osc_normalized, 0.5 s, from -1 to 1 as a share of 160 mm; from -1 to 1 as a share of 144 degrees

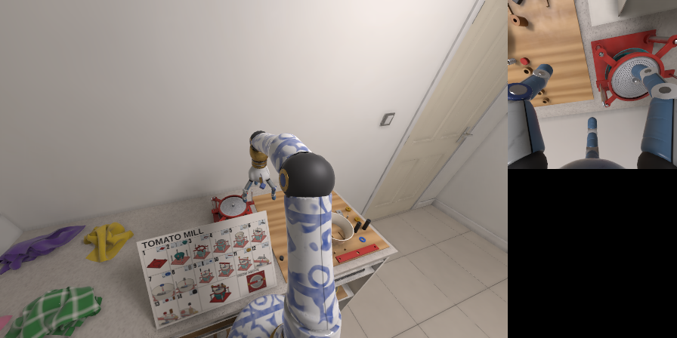R 551 -58 1106, 1 1 -100, 64 77 1, 126, tips 0 -72 147, 61 36 147, -61 35 147. Base. Camera 24 125 1621, 78 -24 -57, -30 -96 0

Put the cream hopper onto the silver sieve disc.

[-0.196, -0.441, -0.168, 0.000, 0.000, 0.000, -1.00, 0.000, -0.120, -0.055, 0.105, 0.056, -0.054, -0.099, 0.062, -0.054, 0.000, 0.000, 0.000]
